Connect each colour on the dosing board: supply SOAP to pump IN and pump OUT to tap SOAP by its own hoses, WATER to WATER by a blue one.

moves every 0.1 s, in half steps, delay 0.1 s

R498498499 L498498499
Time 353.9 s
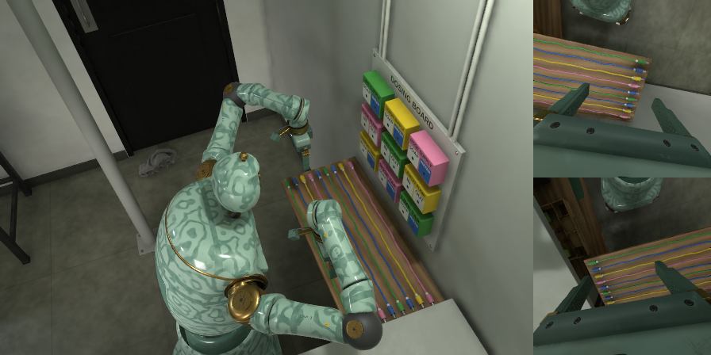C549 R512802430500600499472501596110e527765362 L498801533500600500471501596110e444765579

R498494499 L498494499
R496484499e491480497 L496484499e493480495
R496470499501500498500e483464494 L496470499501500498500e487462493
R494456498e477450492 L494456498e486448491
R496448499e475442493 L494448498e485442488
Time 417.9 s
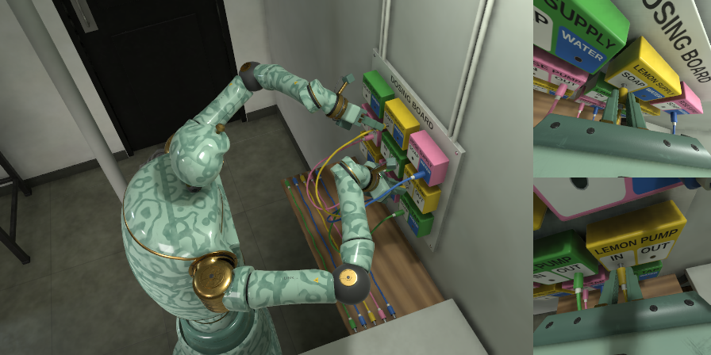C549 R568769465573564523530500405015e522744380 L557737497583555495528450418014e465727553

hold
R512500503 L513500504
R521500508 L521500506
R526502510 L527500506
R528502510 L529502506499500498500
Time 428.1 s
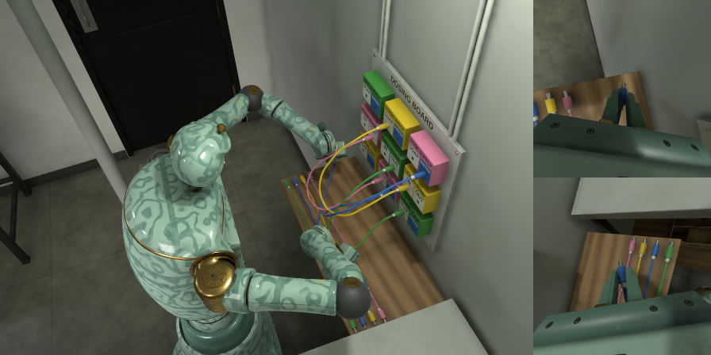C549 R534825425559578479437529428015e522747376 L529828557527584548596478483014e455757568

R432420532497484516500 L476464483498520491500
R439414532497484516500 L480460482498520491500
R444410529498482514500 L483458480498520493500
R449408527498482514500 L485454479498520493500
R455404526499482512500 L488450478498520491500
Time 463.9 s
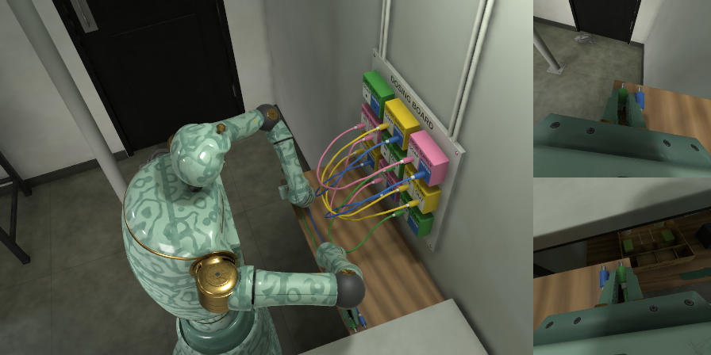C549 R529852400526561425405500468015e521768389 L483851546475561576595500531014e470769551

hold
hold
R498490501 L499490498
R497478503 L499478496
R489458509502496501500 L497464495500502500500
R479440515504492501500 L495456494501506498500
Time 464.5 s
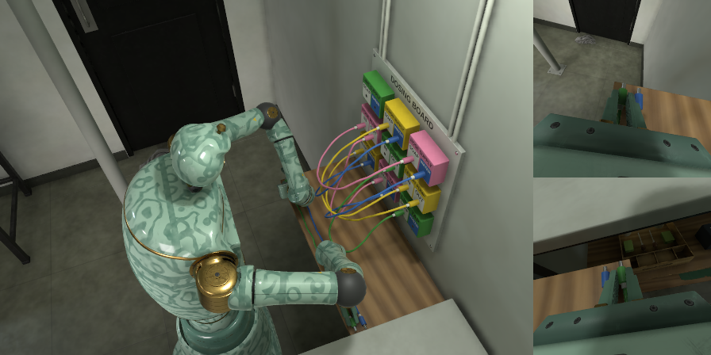C549 R529848401526561425405500467015e522766389 L483848545475560576595500531014e471767551

R471424523508486500500 L492458498499512496500
R465416527512480501500e505430491 L490464505499516496500
R461408533515474504500e500428487 L493466510500520494500
R462404537515472504500e496422491 L495464511500522494500
R463404541515472504500e493424496 L500460508498524493500
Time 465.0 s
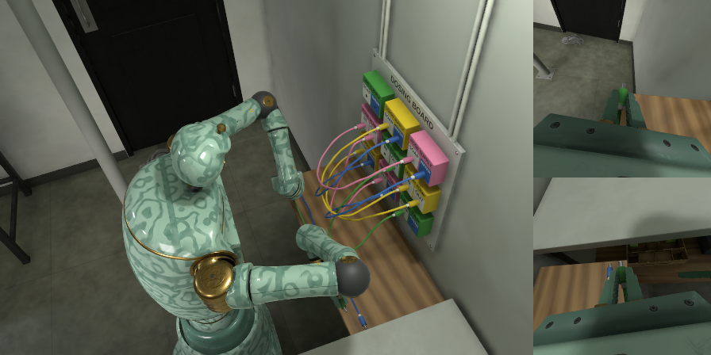C549 R520824409539570440414503448015e523745387 L481837547491562578599496515014e468757557

R464404544515472506500 L504456507497524495500
R468404545514474508500 L511452505499522496500e474472526
R470404547512474508500 L516448503499522496500
R471406550513472506500 L521446500497522495500
R474406553513472506500e480444490 L526446497497522497500
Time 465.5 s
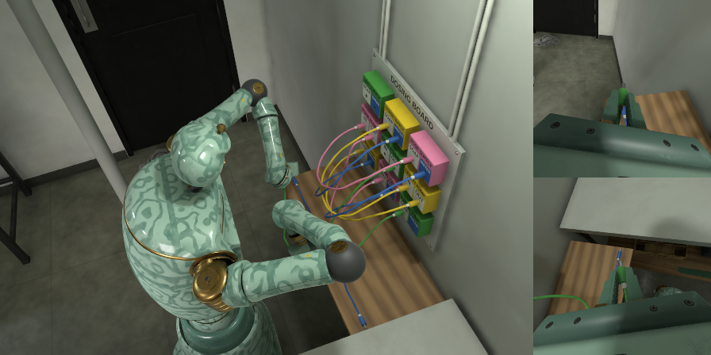C549 R512802421546579459428506431015e519729386 L484825548509564577600492495014e462750562

R480404555512470508500e482456484 L531442494499522498500
R484404556512470508500 L533438493499522498500
R489406559513470506500 L536438492499522498500
R492406562511470505500 L538436490499524498500
R499408566510470503500e490480505 L541436489497526497500
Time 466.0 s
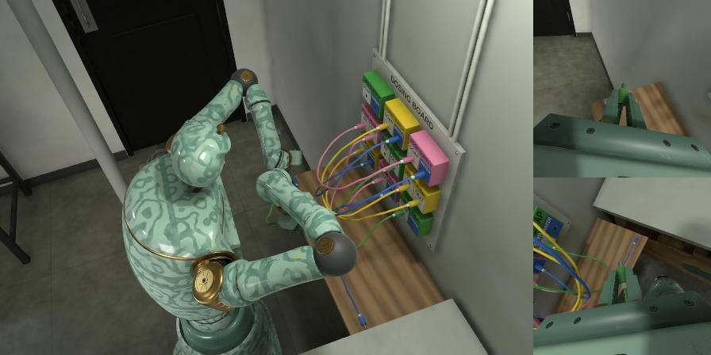C549 R507776436549585482449511415015e514716383 L493809546526565572596490475014e455742567

R505410570508470502500e493486517 L543434489497526495500
R510412574508470500500e495490526 L543432488499526496500
R511416576507470496500e496494534 L542432485499526498500
R516420582506470493500e490486541 L544430484497526497500
R519426587505470489500e489486547 L546426484497528495500
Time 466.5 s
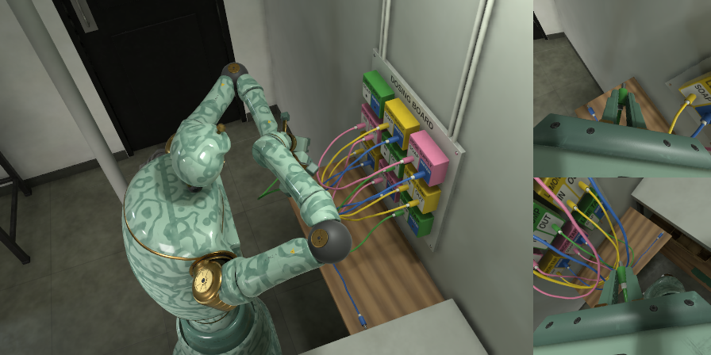C549 R510753455551586500473516405015e512712388 L504791542543566561587487453014e448738571

R524436590506470485500 L547418482500530494500
R530454590505470483500 L550412479500534494500
R541480583503470482500 L557410477497536495500
R547506574502472480500 L559410477498536493500
R557534562500474477500 L559408476498536493500
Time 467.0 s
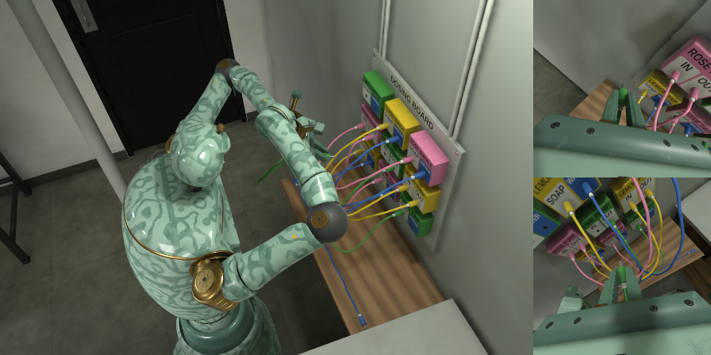C549 R518742478560579517502520402015e512715403 L518768537562565544569482429014e443736572

R564554552496476478500e533616537 L557414477496534493500
R571568543493480479500e528630533 L552422478496532493500
R577572535490484478500 L549430481498530493500
R578572531488486478500 L544436484498528493500
R580568527490488478500 L540444485498524493500
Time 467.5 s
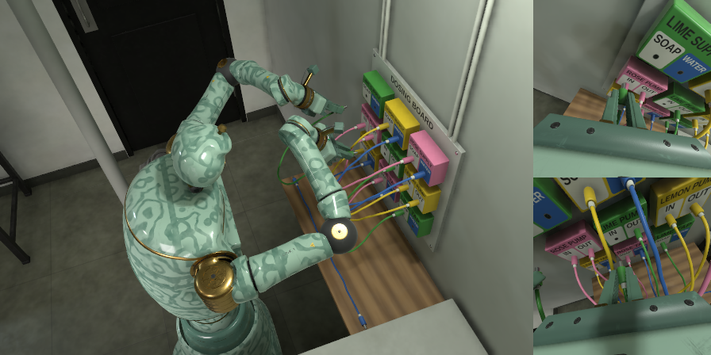C549 R536757491569568524523510403015e518743412 L533747531576562522544477413014e444734571

R572558525491490481500 L537456488497520495500
R565544521492492485500 L535466494497516497500
R544524513 L525480499
R525510507499498496500 L516492501
L506498500501502498500
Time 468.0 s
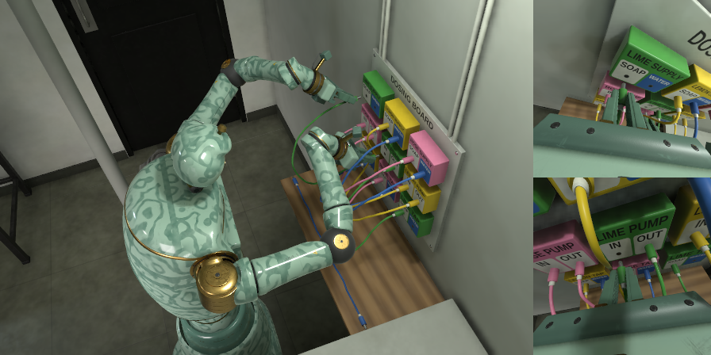C549 R552768496575561524531500405014e518759415 L541737529580560510531474408014e448734569

hold
hold
L500500500
hold
hold
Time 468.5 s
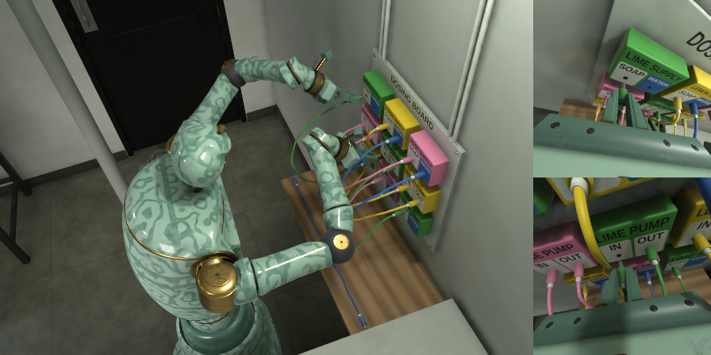C549 R552768496576561525531500405014e518759414 L542738530580559509530474408014e448734569

R500500500
L499500498
hold
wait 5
R502498501499500504500 L502498501500498500500
R505498504 L506496502
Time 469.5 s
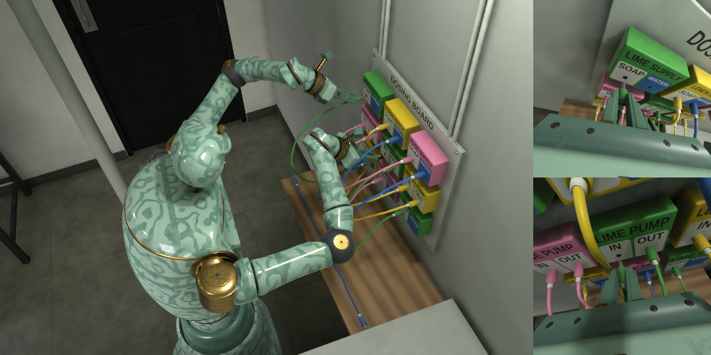C549 R552769496575561524531500405014e518759415 L542738529580559509530474408014e449734569

R511498505499500504500 L510498503500498500500
R515498504 L513498504
R517498505 L519500506
R519500508 L519498506
R513500504 L512498503
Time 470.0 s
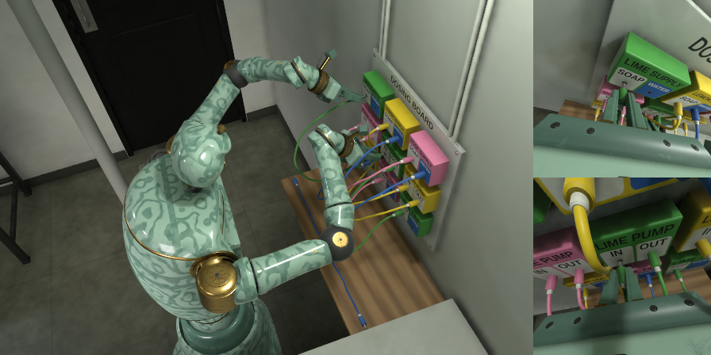C549 R555768498574563524531500405014e517758416 L546738530580559510531474408014e451734568

hold
hold
hold
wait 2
R513500504 L513500504
R521502508 L523500507
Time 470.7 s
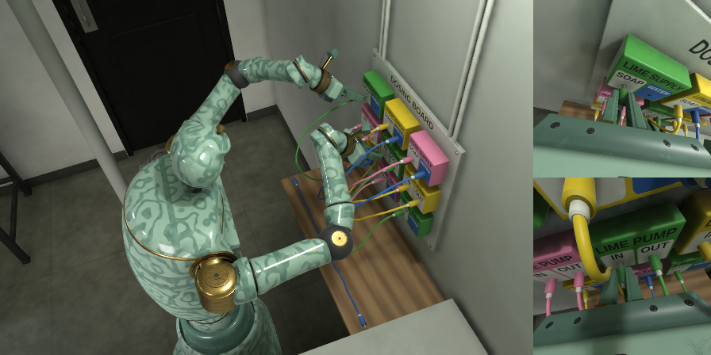C549 R557768498574563524531500405014e517758417 L547737531579560510531475408014e452734567

R526502510 L527502508
R528502510 L529502508
R528502510 L528502510
hold
R515502504 L508500502
